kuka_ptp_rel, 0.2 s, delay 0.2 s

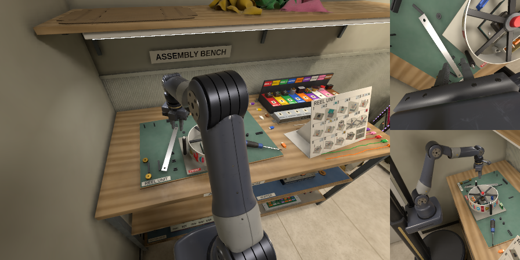R joints -9 38 68 0 74 41, 572 79 175, 0 0 -100, -53 -85 0, 29. Torso joints 519. Base. Camera 21 133 688, 69 -18 -70, -25 -97 0

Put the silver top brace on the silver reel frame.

PTP_REL {A1 -1.80, A2 2.98, A3 0.55, A4 -0.04, A5 -3.43, A6 -2.12}
GRIP(40.1)
